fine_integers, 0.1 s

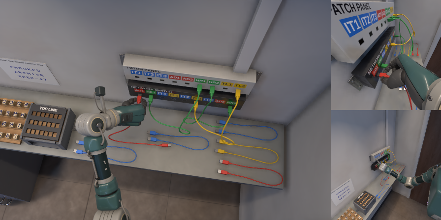R 679 -242 1062, 72 -1 -69, 0 -100 2, 2, tips 15 35 124, 16 59 126, 6 45 63, -10 43 56, -22 42 51. Base. Camera 246 -401 2076, 38 6 -93, 15 -99 0
67916,-24189,106170,28722,103,12275,159,1513,3536,12414,1566,5874,12550,648,4516,6271,-973,4344,5619,-2187,4177,5123,0,0,0

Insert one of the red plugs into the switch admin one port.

68315,-24151,105980,27600,-343,14264,0,1774,5181,11855,1866,4085,11852,645,4515,6222,-980,4360,5590,-2155,4179,5126,7,2,1
